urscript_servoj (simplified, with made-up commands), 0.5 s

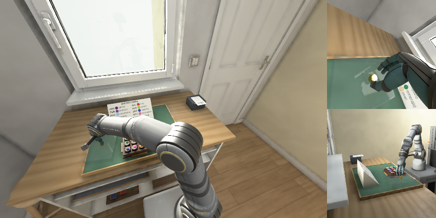R joints -28 16 18 95 -18 32 19, 436 356 88, 2 2 -100, 81 59 3, 31, tips 13 17 105, 18 61 105, 3 61 105. Torso joints 385. Base. Camera 22 135 569, 75 -22 -63, -28 -96 0
servoj([-0.4966, 0.2803, 0.3085, 1.6556, -0.3136, 0.5662, 0.3400])
rq_move(156)
set_thumb([0.013, 0.017, 0.105])
set_index([0.018, 0.061, 0.105])
set_middle([0.003, 0.061, 0.105])
set_torso([0.385])
set_base([0.000, 0.000, 0.0000])

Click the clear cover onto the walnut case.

servoj([-0.5042, 0.2977, 0.2958, 1.7005, -0.3358, 0.5053, 0.3574])
rq_move(185)
set_thumb([0.012, 0.023, 0.105])
set_index([0.018, 0.056, 0.105])
set_middle([0.003, 0.056, 0.105])
